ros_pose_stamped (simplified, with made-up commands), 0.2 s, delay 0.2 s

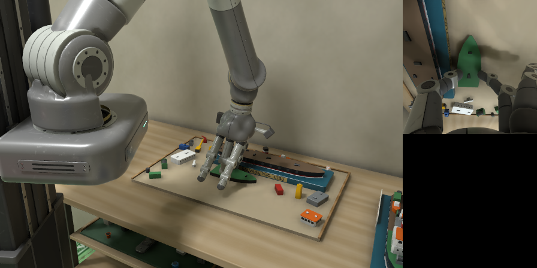R 355 359 41, -11 5 -99, -45 -89 0, 32, tips 0 -28 177, 30 121 161, 0 28 179, -30 120 161. Base. Camera 332 -660 567, -6 92 -39, 100 7 1
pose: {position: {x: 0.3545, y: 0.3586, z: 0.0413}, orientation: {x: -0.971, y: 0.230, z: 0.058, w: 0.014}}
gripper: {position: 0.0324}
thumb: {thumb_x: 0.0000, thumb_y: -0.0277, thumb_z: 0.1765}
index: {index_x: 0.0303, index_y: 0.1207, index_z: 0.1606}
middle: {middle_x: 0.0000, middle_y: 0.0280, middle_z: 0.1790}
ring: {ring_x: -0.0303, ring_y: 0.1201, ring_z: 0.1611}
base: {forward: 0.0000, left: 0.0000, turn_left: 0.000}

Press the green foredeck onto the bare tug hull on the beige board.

pose: {position: {x: 0.3647, y: 0.3590, z: 0.0656}, orientation: {x: -0.971, y: 0.230, z: 0.058, w: 0.014}}
gripper: {position: 0.0177}
thumb: {thumb_x: 0.0000, thumb_y: -0.0049, thumb_z: 0.1675}
index: {index_x: 0.0303, index_y: 0.1097, index_z: 0.1687}
middle: {middle_x: 0.0000, middle_y: -0.0051, middle_z: 0.1650}
ring: {ring_x: -0.0303, ring_y: 0.1100, ring_z: 0.1688}
base: {forward: 0.0002, left: 0.0000, turn_left: 0.000}
